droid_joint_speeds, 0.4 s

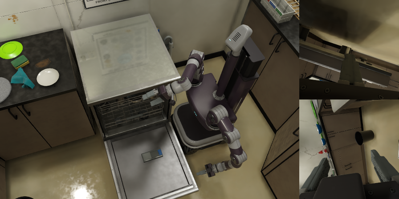R joints -50 27 -18 73 125 -64 -28, 513 97 943, 89 -8 -45, -45 -1 -89, 94. L joints 102 107 12 74 -103 -61 -5, 210 400 159, 90 -12 -43, 6 99 -16, 0. Torso joints 257. Base. Camera 753 857 2241, -16 -50 -85, -95 31 0

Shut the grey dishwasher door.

[0.00, 0.00, 0.00, 0.00, 0.00, 0.00, 0.00, 0.00, -0.24, 0.12, 0.00, -0.12, 0.24, -0.06, -0.01, 1.00, 0.000, 0.000, 0.000, 0.000]
